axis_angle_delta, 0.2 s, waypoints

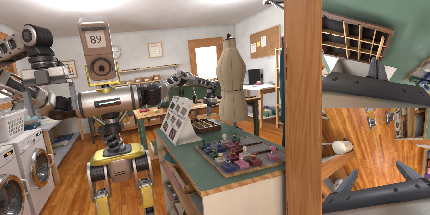R 378 -142 385, 0 0 -100, 0 100 0, 110. L -226 658 121, 0 -24 -97, 100 0 0, 3. Base. Camera 1002 55 447, -96 21 -17, 23 97 -12

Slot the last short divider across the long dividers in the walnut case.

right position: -0.1 0.0 0.0
left position: 0.0 0.0 0.0; gripper: 0.0
base: -1.0 0.0 0.0
